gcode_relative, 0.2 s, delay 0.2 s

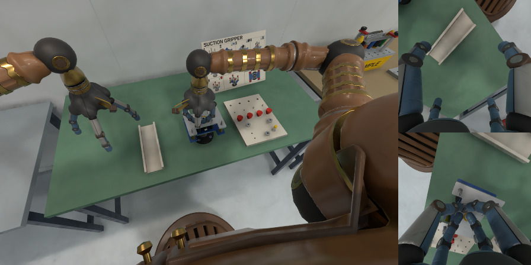R 534 -188 176, 1 0 -100, 90 -43 1, 17, tips 0 -19 179, 18 0 178, 0 18 179, -18 0 178. L 593 168 244, 0 0 -100, -100 6 0, 195, tips 0 110 179, 110 0 179, 0 -110 179, -109 0 179. Camera 103 -25 770, 52 -20 -83, -35 -94 0

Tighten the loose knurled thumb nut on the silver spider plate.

T1 G91 G1 X0.3 Y0.3 Z-0.6 A-0.2 B0.1 C20.5 S17.5
